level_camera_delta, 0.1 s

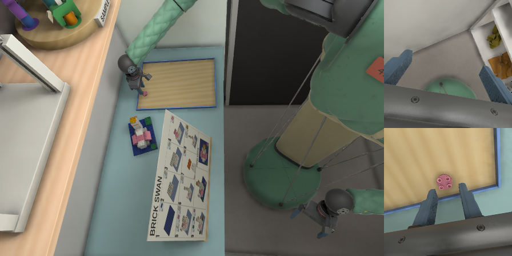R -383 983 686, 0 100 0, -6 0 -100, 35. L 372 1059 -1, -32 86 -39, -78 0 63, 110. Base. Camera 1049, -10 91 41, 99 11 0

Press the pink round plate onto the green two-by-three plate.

R499507507500501500500 L500500500 B500500500
